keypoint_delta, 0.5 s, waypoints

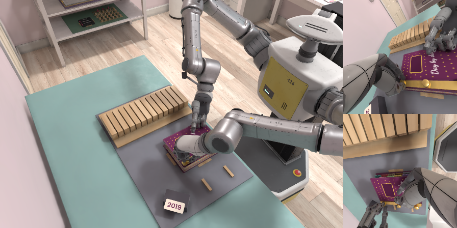R 90 768 617, -22 18 -96, 4 98 18, 0, tips 17 39 134, 17 63 135, 7 47 80, -11 43 71. L 62 781 491, 0 100 -1, 90 0 -43, 6, tips 16 -37 133, 25 -59 135, 5 -59 135, -11 -46 60. Base. Camera 853, 0 75 67, 100 -1 0

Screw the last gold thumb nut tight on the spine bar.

R499504500500493499500502501t500500500i500500500m499503503r500500500 L500503499482500494519499511t497484495i497510495m501507496r500500500 B500500500
